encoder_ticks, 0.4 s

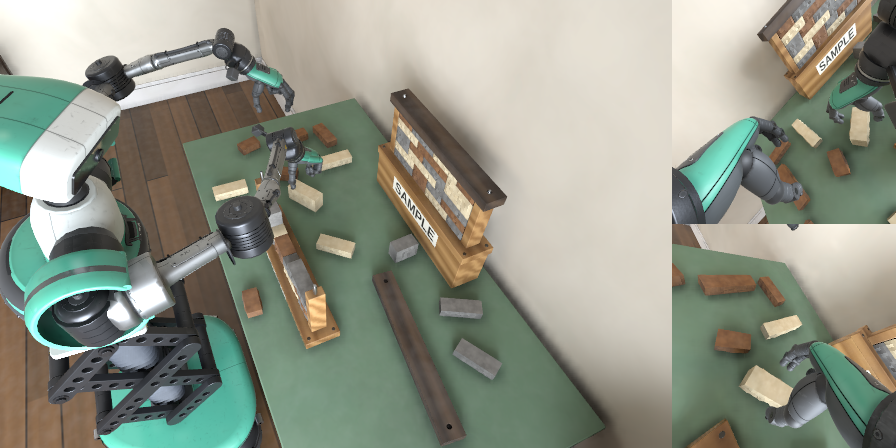R joints 100 -8 -104 58 80 -56 42, 560 179 896, -11 -6 -99, 86 50 -13, 64, tips 15 7 125, 24 86 125, 6 87 126, -10 40 66, -21 39 60. L joints 84 75 -61 101 84 -69 9, 544 345 1038, 0 0 -100, -96 28 0, 65, tips 15 -7 124, 24 -86 126, 7 -86 126, -10 -40 66, -22 -39 59. Torso joints 237. Base. Camera 277 -719 1837, 25 58 -78, 92 -40 0
3186,1958,863,2703,2962,1416,2525,64,15,7,125,24,86,125,6,87,126,-10,40,66,-21,39,60,3002,2902,1349,3199,3000,1263,2153,65,15,-7,124,24,-86,126,7,-86,126,-10,-40,66,-22,-39,59,237,0,0,2048

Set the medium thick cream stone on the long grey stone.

3089,1956,915,2673,2858,1417,2508,49,15,14,125,24,76,126,6,78,126,-10,40,66,-21,40,59,3001,2902,1349,3198,3000,1265,2153,65,15,-6,124,24,-86,126,7,-87,126,-10,-40,66,-21,-39,59,238,0,0,2048
